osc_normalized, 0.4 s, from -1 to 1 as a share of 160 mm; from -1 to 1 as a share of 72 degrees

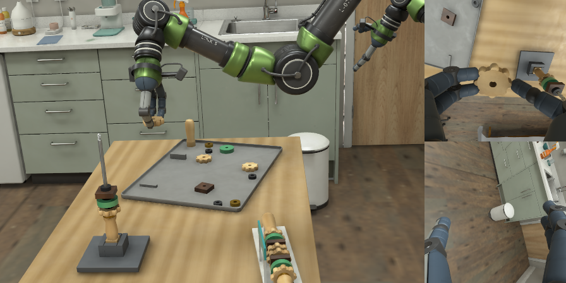R 496 -230 241, 83 -12 -54, 38 -58 72, 126, tips 0 -75 146, 12 74 147, -12 74 147. L 377 682 244, 0 0 -100, -67 74 0, 39, tips 0 28 129, 12 -28 130, -12 -27 131. Base. Camera -695 1393 675, 72 -59 -35, -65 -76 -6

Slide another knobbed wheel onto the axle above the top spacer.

[0.000, 0.000, 0.000, 0.000, 0.000, 0.000, -1.00, 0.000, 0.000, 0.000, 0.000, 0.000, 0.000, 0.000, 0.000, 0.000, -0.166, 0.478, 0.275, -0.005, 0.000, 0.022, 0.62, 0.000, 0.000, 0.000, 0.000, 0.000, 0.000, 0.000, 0.000, 0.000, 0.000, 0.000, 0.000]
